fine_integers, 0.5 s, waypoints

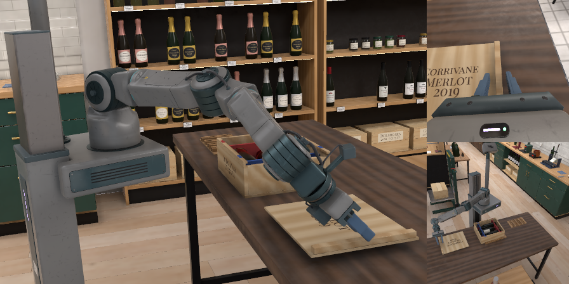R 286 -736 879, 66 -18 -73, -26 -97 0, 35. Base. Camera -413 -1408 1306, 48 84 -25, 86 -50 -5
28588,-73637,87901,28122,-3750,11130,3549,0,0,0

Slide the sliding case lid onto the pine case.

29098,-73809,86305,28109,-3761,11127,3549,1,-1,-4
